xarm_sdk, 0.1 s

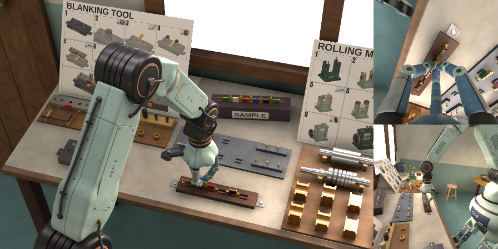R 383 -182 842, -6 1 -100, 99 -13 -6, 0, tips 0 -10 146, 5 4 146, -6 4 145. Camera -641 -396 2171, 67 16 -73, 18 -98 -5
arm.set_servo_cartesian([383.0, -182.4, 842.3, -176.8, -0.3, 82.5])
arm.set_gripper_position(0)
arm.move_thumb(0.0, -10.3, 146.4)
arm.move_index(5.1, 4.3, 146.1)
arm.move_middle(-5.7, 4.3, 145.1)

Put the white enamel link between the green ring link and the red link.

arm.set_servo_cartesian([382.1, -181.8, 838.3, -176.7, -0.3, 82.5])
arm.set_gripper_position(41)
arm.move_thumb(0.0, 6.2, 136.7)
arm.move_index(-13.2, -7.4, 132.7)
arm.move_middle(11.6, -7.1, 132.7)
